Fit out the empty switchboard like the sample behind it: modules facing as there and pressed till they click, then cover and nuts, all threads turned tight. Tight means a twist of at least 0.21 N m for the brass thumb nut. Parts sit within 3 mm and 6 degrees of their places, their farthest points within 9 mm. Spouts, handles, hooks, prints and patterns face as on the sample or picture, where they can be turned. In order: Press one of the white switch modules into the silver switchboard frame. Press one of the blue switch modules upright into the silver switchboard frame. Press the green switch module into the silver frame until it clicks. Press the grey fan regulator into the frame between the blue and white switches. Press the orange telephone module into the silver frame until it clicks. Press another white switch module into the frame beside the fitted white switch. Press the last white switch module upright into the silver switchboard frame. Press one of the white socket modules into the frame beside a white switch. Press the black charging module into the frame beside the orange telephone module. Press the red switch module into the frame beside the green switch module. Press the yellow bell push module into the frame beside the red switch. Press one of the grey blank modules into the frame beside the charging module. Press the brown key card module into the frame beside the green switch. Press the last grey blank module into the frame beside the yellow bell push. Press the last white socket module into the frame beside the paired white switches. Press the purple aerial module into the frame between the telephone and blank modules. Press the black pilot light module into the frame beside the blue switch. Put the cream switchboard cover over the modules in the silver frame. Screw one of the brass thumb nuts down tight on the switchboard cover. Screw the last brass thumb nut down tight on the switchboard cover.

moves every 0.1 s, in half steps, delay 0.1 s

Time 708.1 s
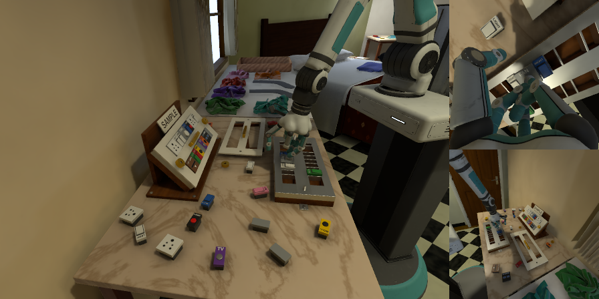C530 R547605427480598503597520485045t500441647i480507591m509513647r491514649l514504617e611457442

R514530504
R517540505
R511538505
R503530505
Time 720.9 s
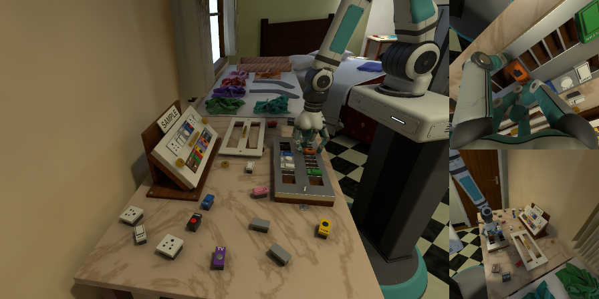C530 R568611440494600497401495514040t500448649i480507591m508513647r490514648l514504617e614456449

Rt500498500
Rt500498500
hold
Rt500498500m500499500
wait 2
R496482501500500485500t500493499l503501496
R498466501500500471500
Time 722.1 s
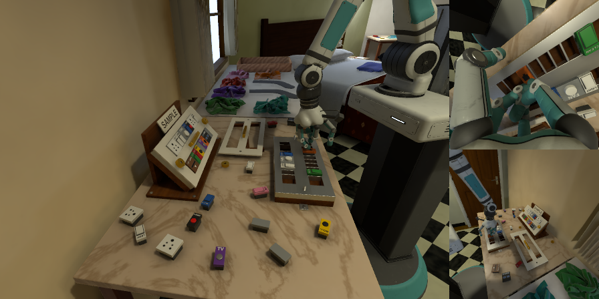C530 R575607439519598497403519514046t500439647i480507591m508513647r490515648l514504617e612456448

R501532502
R501540504
R501534502m500505502
R508524502m501506504
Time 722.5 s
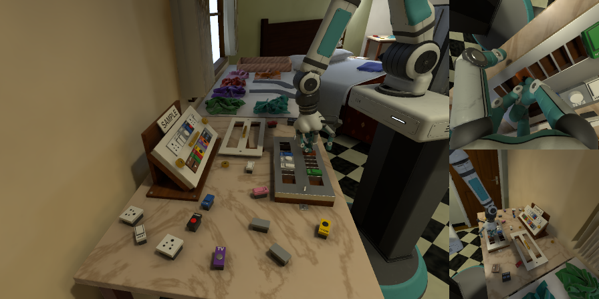C530 R574611439519598498403519514036t500441647i480507591m507505643r492506643l514504617e607459448

R510522503
R508516502m501508505
R510494501
R513470499
R509472498m501504502r498506503
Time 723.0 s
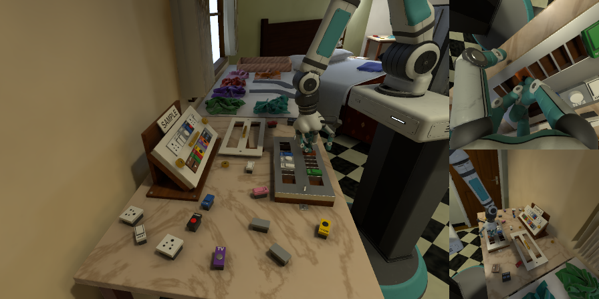C530 R574611439520598498403520514038t500441647i480507591m507508644r492508644l514504617e608458448

Rm500502501r499502501
hold
hold
R496496501500502500500
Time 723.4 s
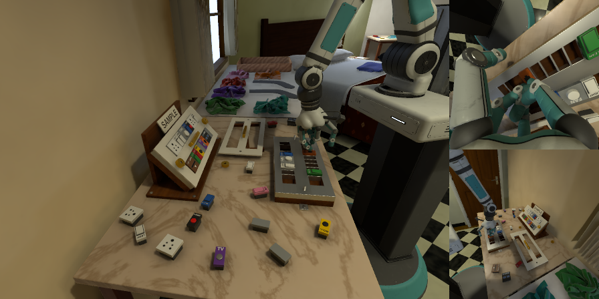C530 R575607439520598498403520514045t500441647i480507591m508512647r490514648l514504617e611457448

R489492501499508502500
R473490501499524504500
R452488500501542504500
R430488498502560507500
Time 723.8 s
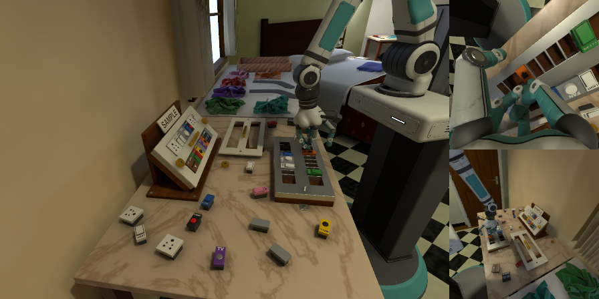C530 R572606438518598496404519523045t500441647i480507591m508513647r490514648l514504617e611457449

R418492496504572507500
R414496495504576507500
R412500495506576508500
R412504495509576506500
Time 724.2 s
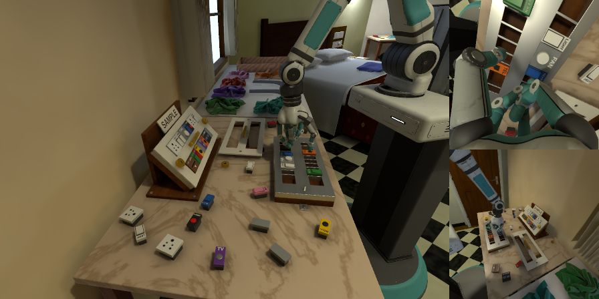C530 R554604437510599491428513568045t500441647i480507591m508513647r490514648l514504617e606459449

R413508493509578506500
R413516493509578506500
R415522493507576504500
R423524494508568502500
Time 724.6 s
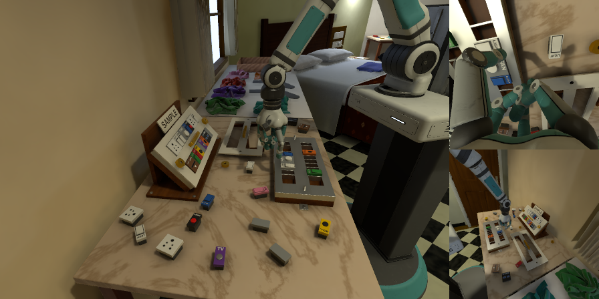C530 R534607436502600495478505597045t500441647i480507591m508513647r490514648l514504617e596465447

R435522497506558502500
R457518499504538501500
R479512501502520501500
R494504500502510501500
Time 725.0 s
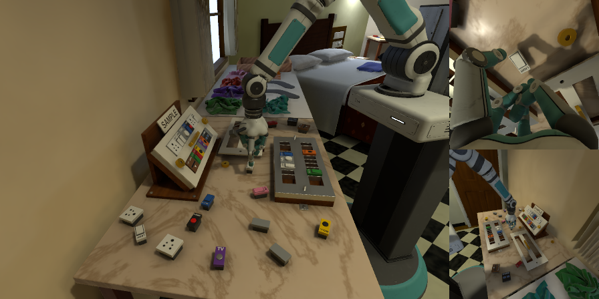C530 R519612434500600499521501598045t500441647i480507591m508513647r490514648l514504617e586473445

hold
hold
R499514502499502502500
R499528502499506502500
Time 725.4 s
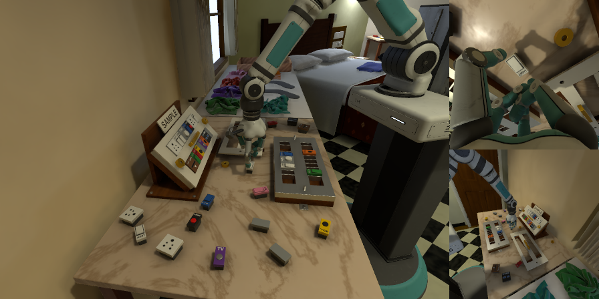C530 R518613434500600500525500597045t500441647i480507591m508513647r490514648l514504617e585474444

R501526502
R501518502
hold
hold
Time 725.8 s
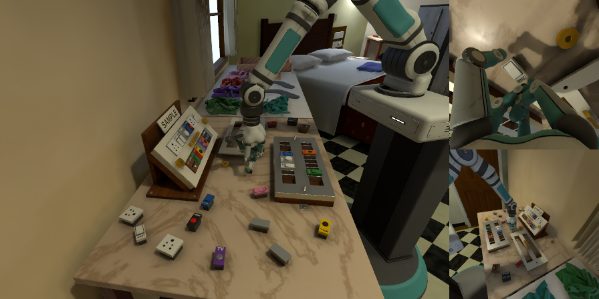C530 R518618435500600500528500596045t500441647i480507591m508513647r490514648l514504617e582477444

R502498501
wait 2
R504500501
R506498502
R506498502
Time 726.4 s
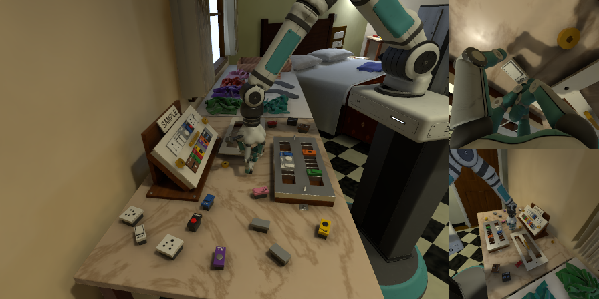C530 R518619434500600500528500596045t500441647i480507591m508513647r490514648l514504617e582477444

hold
hold
hold
Rt500507500m501499500r502497499
hold
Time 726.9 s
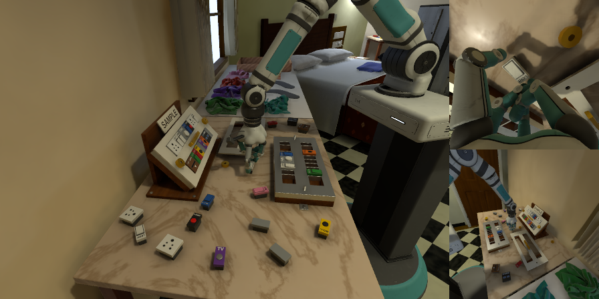C530 R519619434500600500528500596045t500441647i480507591m508513647r490514648l514504617e583477444

Rt500507500
Rt500507500
Rt500506500
Rt500506500
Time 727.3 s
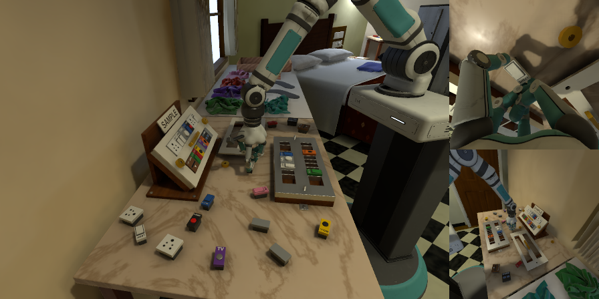C530 R519619434500600500528500596037t500450647i480507591m509512647r492512647l514504617e583477444

Rt500507499
Rm499499499
Rt500507499r499498499
Rm500498499
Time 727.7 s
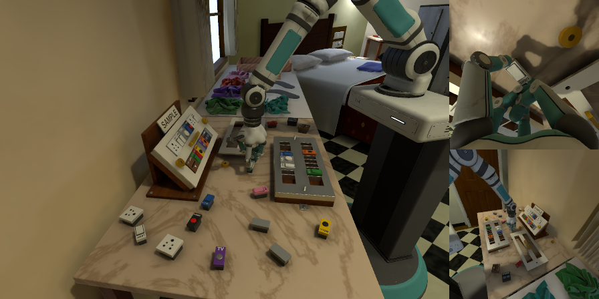C530 R519619434500600500528500596036t500453647i480507591m508513647r492513647l514504617e583477444

Rt500507499m500496499r499496499
Rm500495498r500495498
R501496502t500505499m500498499r501497499
R502490501500498500500t500509498m500496499r502496499
R505480497500492500500t500512497m500495498r502495498
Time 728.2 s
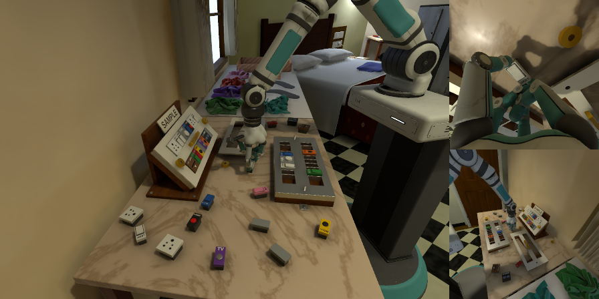C530 R519619434500600500528500596036t500454647i480507591m508513647r491513647l514504617e583477444

R513464491500476500500t500513497m500493497r502493497
R523450483500460500500t500514496m500492496r501491496
R532446473500442500500m499491496r500490496
R536448466500428500500
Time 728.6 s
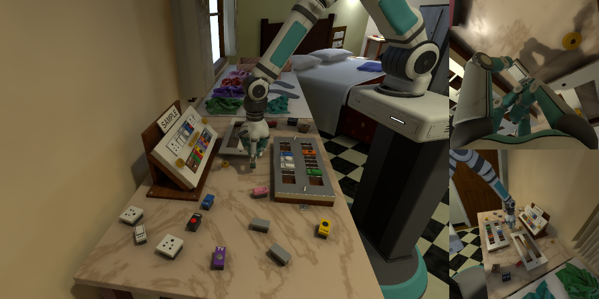C530 R521612432499600500510500599035t500455647i480507591m509513647r492514648l514504617e588472444

R539452465500424500500
R539460465499424498500
R539476465499422498500
R540490465500422500500
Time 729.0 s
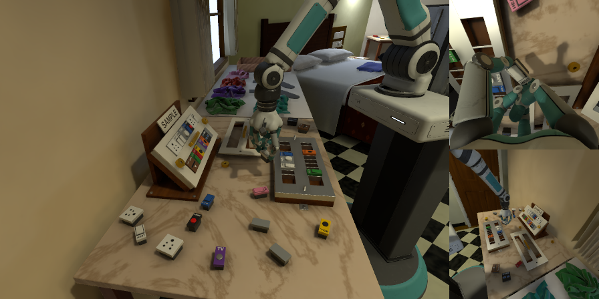C530 R529601424500600500455500589035t500455647i480507591m509513647r492513648l514504617e598465441

R540498465500424500500
R538500467498426499500
R533506470498432499500
R529512477500442500500
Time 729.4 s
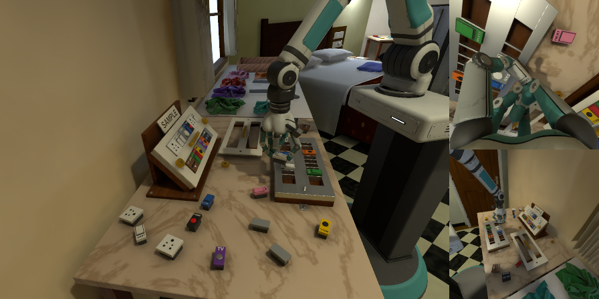C530 R538601416500600500413500549035t500455647i480507591m509513647r491513648l514504617e603462439

R521514485501462498500
R510510492498480499500
hold
hold
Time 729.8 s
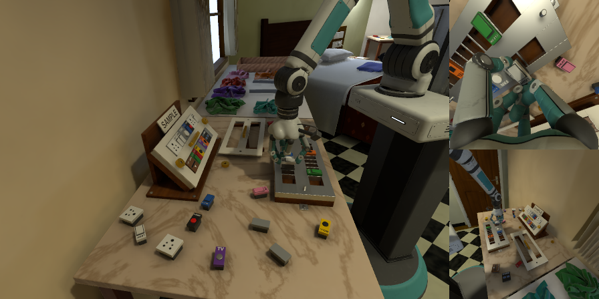C530 R542604412500600499402500519035t500455647i480507591m509513647r491513648l514504617e603462436

R501498502
hold
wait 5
R503506503506498502500
R505512504510496503500
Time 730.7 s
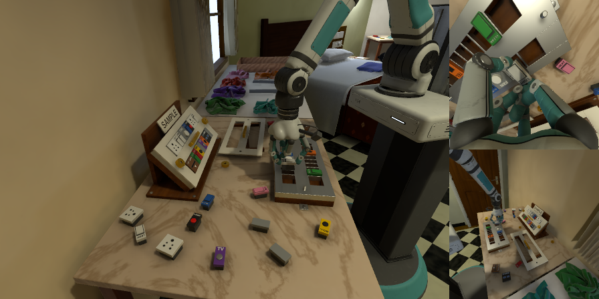C530 R542604412500600499402500519035t500455647i480507591m509513647r491513648l514504617e603462436

R506518502
R503522503
R501518502
R501514502
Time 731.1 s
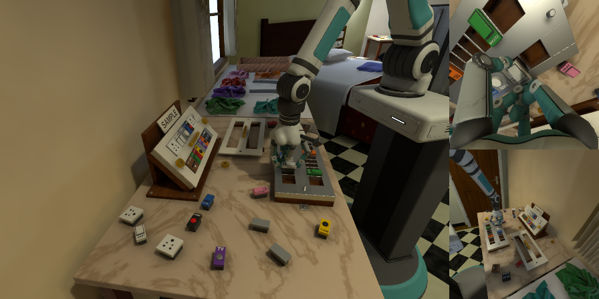C530 R543608412499600504401499517035t500455647i480507591m509513647r491513648l514504617e601464434

R501510502
R499510502
R499512502
R501514502
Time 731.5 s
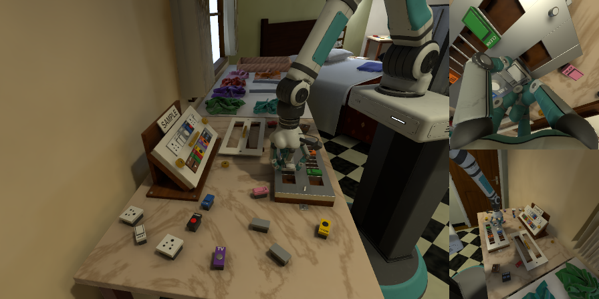C530 R543610412499600503401499517034t500455647i480507591m508513647r491513647l514504617e599466434

Rt500504500m500498500r500498499
Rt500506499m500497500r501497498
Rt500509499m500496499r501495498
Rt500512498m500494498r501494497
Rt500503500m500497499r500497499l501501498
R501500502t500502500m500498500r500498500
R501498502
Rt500503499r500498499
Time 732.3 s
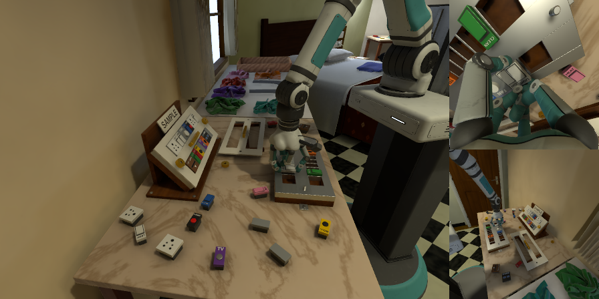C530 R543612412499600503401499517036t500454648i480507591m508513648r491514648l514504617e598466433

Rm500498499
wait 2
Rt500496501m501500500r499500500
hold
Rt500496501
Rt500497500m501500500
hold
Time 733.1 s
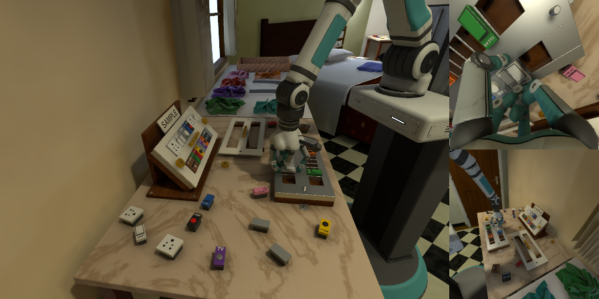C530 R543612412499600503401499517039t500450648i480507591m509514648r491514647l514504617e598466433

Rt500498500r499500500
Rt500498500m501500500
Rt500498500
Rt500498500
Rt500498500
Rm501500500r499500500
Rt500498500
R501494502501500498500t500494499l503502495
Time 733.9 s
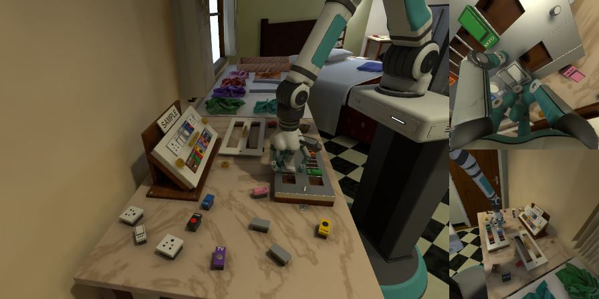C530 R543612412499600503401499517044t500445648i480507591m510514648r490515648l514504617e598466433

R497476503497500489500
R498460501493500479500
R523470498490500475500l503501496
R549490495490500475500t500501500
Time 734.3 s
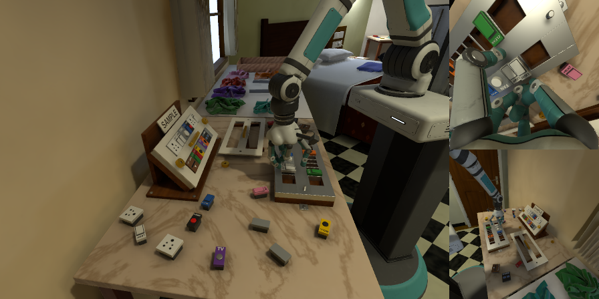C530 R544606412510600500402510517048t500440647i480507591m511515648r489515648l514504617e598466435

R538508496494500484500
R514522502
R500534506
R502542509t500500499m500503501r499503501
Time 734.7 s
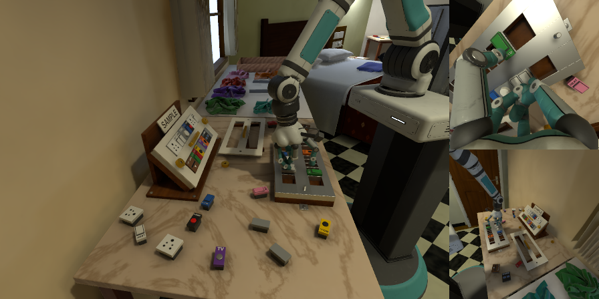C530 R550608411519598497403519516044t500440647i480507591m511510646r490511646l514504617e597466435

R506540508r498506503
R509532506
R509524505
R507518504
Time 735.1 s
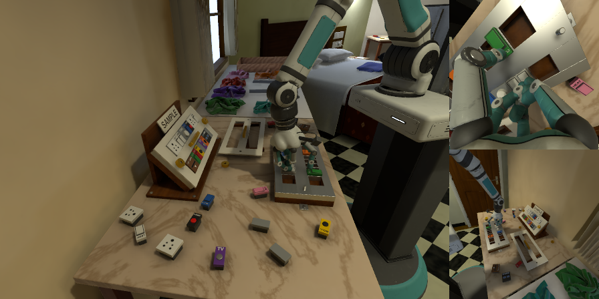C530 R549611411519598496403519516034t500441646i480507591m507503640r494504640l514504617e594468435

R508492502
R511466499
R505468497t500502500r497506504
Rt500503500r499502501
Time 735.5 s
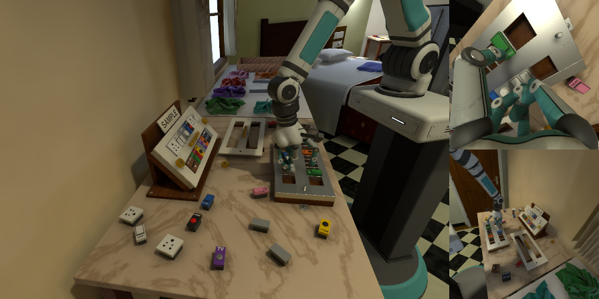C530 R550607411519598497403520516046t500440646i480507591m510513647r490513646l514504617e597467435

hold
Rt500501500
Rt500498500
R502496501500496500500
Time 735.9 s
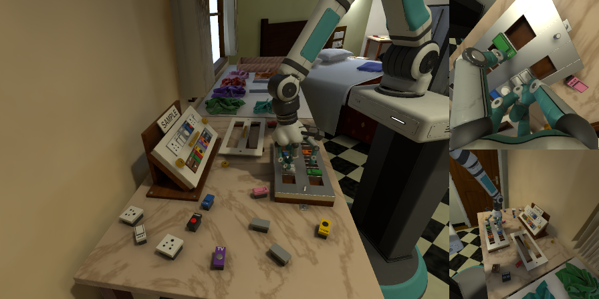C530 R550607411520598497403520516046t500443646i480507591m510515648r490514647l514504617e598466435

R499494498500490500500
R495490488499474502500
R492490477501458504500
R490490466500440506500
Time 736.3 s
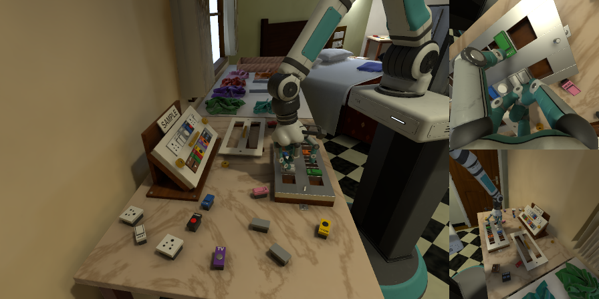C530 R549605409519598500402519502047t500441646i480507591m510515648r490514647l514504617e598466434

R488494461498428506500
R486496459496424505500
R486498459496424505500
R486498459496424505500
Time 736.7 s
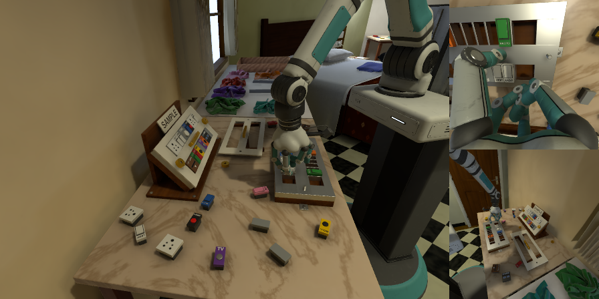C530 R546604400513599507415515450047t500441646i480507591m510515648r490514647l514504617e599467429

R488498461495424505500
R488498461495422505500
R488498461495422503500
R486498459493424502500
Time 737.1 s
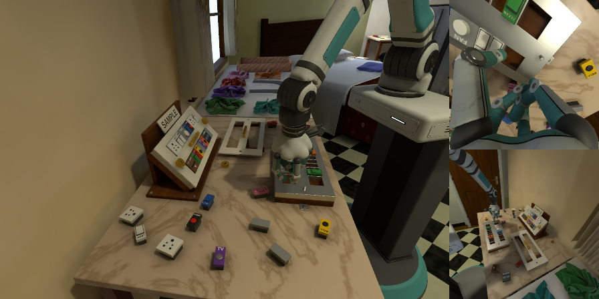C530 R542604391504599509458510410047t500441646i480507591m510515648r490514647l514504617e599469424

R486498461493424502500
R486500461494424500500
R486502461492422500500
R485504463492422498500
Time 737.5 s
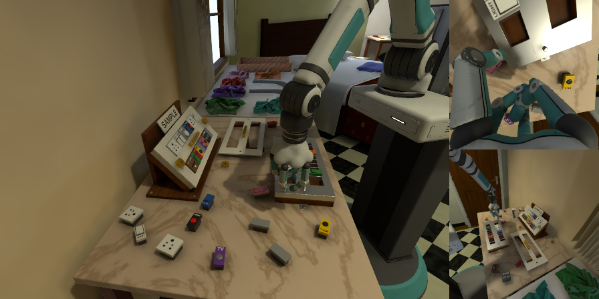C530 R539605381500600505515505401047t500441646i480507591m510515648r490514647l514504617e599470420

R487504463494426498500
R488504468494436498500
R490504475496448499500
R495502486498468499500
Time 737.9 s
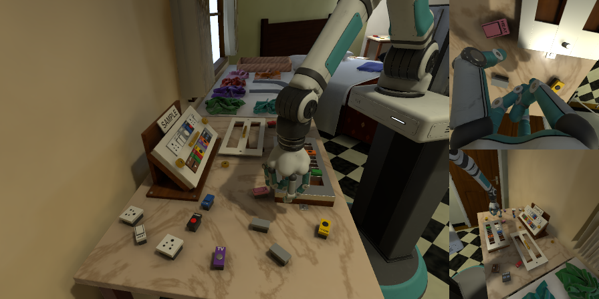C530 R536606373500600501563501422047t500441646i480507591m510515648r490514647l514504617e597474417

R498500493498484499500
hold
hold
hold
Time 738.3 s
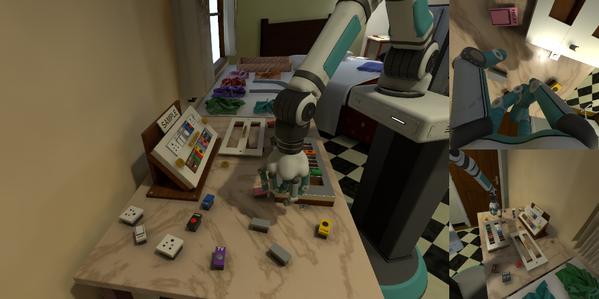C530 R535607371500600500572500430047t500441646i480507591m510515648r490514647l514504617e596475416

hold
hold
R503496503
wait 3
B502502498
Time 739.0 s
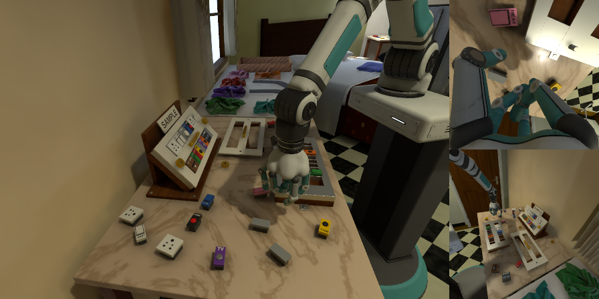C530 R535606371500600500572500430047t500441646i480507591m510515648r490514647l514504617e596475416

B507509492
B514518485
B521528477
B527536470
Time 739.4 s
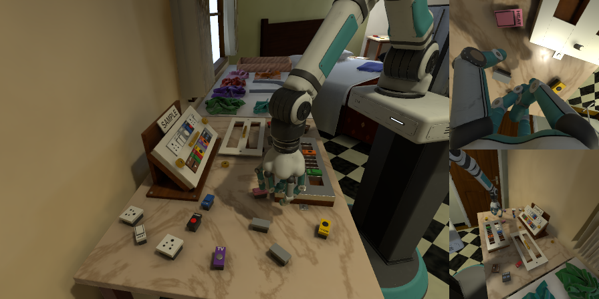C530 R531606370500600500570500428047t500441646i480507591m510515648r490514647l514504617e593475413

B532542465
B536546461
B538548458
B539549457
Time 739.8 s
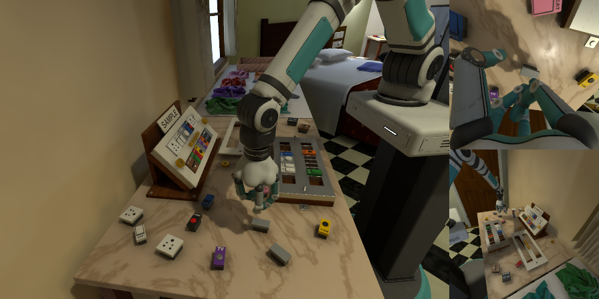C530 R512606364500600500562500421047t500441646i480507591m510515648r490514647l514504617e578475401

B538549458
B536546460
B532541464
B527535470
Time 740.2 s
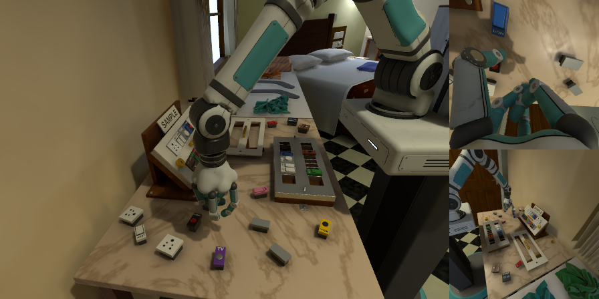C530 R488607360500600500551500414047t500441646i480507591m510515648r490514647l514504617e558475388

B521528476
B515520483
B508511491
hold
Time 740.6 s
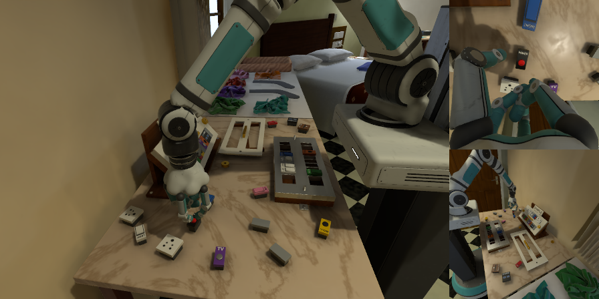C530 R473607359500600500544500410047t500441646i480507591m510515648r490514647l514504617e546475382

hold
hold
hold
hold
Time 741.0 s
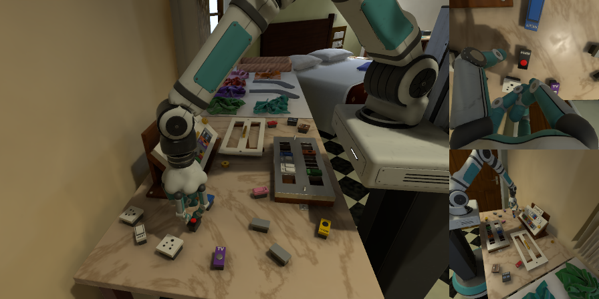C530 R473606360500600500544500410047t500441646i480507591m510515648r490514647l514504617e545475382

hold
hold
hold
R488500497
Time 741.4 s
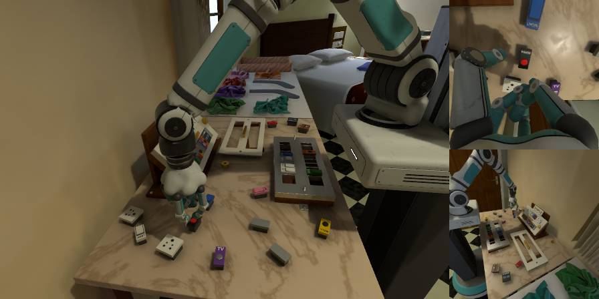C530 R473606359500600500544500410047t500441646i480507591m510515648r490514647l514504617e545475381

R471502492
R440510484
R412516474
R398520470
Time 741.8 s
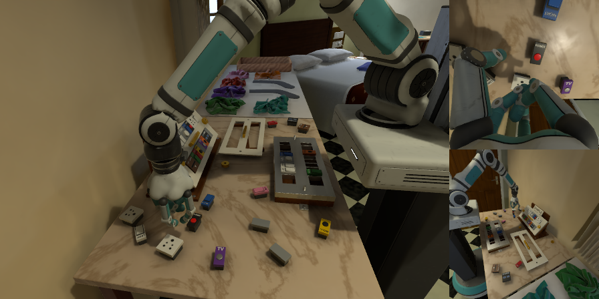C530 R462608356500600500544500410047t500441646i480507591m510515648r490514647l514504617e540480380

R400518471
R425514480
R456508488
R481502495
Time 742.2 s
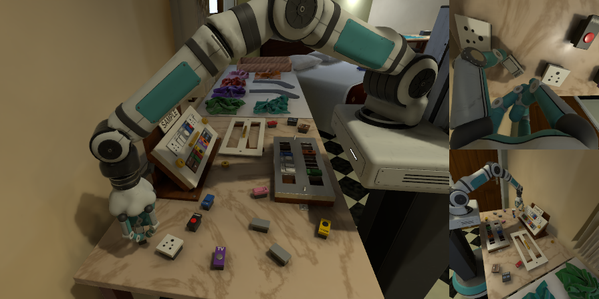C530 R443613350501600500544500410047t500441646i480507591m510515648r490514647l514504617e529498376

hold
hold
hold
R500512500l502501497
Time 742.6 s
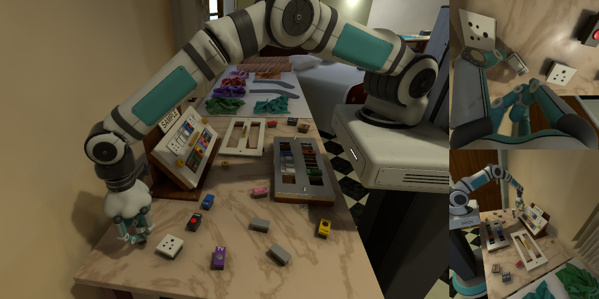C530 R442613350500600500544500410047t500441646i480507591m510515648r490514647l514504617e528501376

R498526499
R498526499
R502518501
hold
